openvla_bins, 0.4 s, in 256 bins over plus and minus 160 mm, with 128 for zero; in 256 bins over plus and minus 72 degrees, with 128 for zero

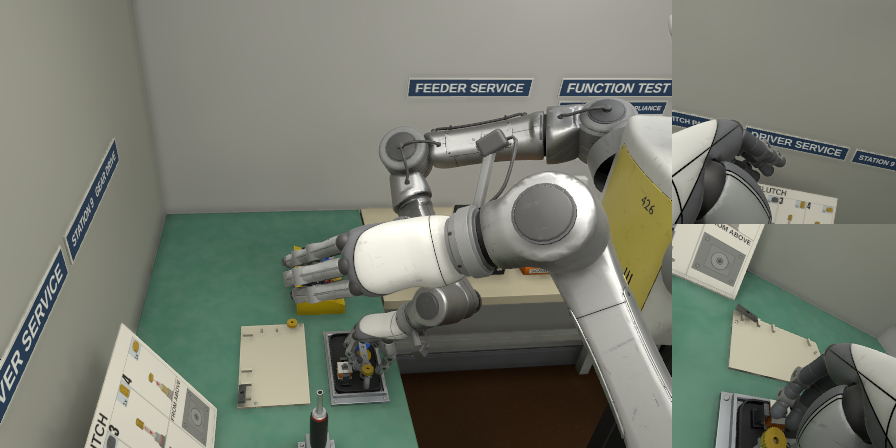R 67 291 1165, -7 81 58, -92 -28 27, 30, tips 15 28 134, 26 74 135, 6 74 135, -11 44 71. L 11 36 625, -35 16 92, 91 -18 38, 104, tips 9 10 133, 25 -112 135, 7 -113 135, -11 -113 131. Camera 1776, 4 -82 -56

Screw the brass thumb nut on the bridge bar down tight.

128 126 128 131 56 79 74 128 128 128 128 128 128 128 128 128 128 128 128 128 128 128 128 128 128 255 128 128 128 128 128 128 128 128 128 128 128 128
